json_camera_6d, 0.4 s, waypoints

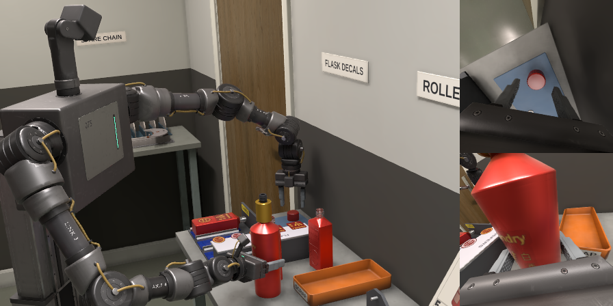R 111 301 1671, 72 -4 70, 69 16 -70, 77. L 229 184 2150, 6 96 27, 94 4 -35, 65. Base. Camera 1738, -7 -96 -28
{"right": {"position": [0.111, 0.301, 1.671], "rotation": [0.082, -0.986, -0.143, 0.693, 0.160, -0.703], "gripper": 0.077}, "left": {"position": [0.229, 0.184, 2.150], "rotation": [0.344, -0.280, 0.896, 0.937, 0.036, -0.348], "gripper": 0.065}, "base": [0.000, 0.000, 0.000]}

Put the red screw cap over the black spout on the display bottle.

{"right": {"position": [0.111, 0.301, 1.671], "rotation": [0.085, -0.986, -0.140, 0.693, 0.160, -0.703], "gripper": 0.070}, "left": {"position": [0.232, 0.226, 2.163], "rotation": [0.344, -0.281, 0.896, 0.937, 0.036, -0.349], "gripper": 0.065}, "base": [0.000, 0.000, 0.000]}
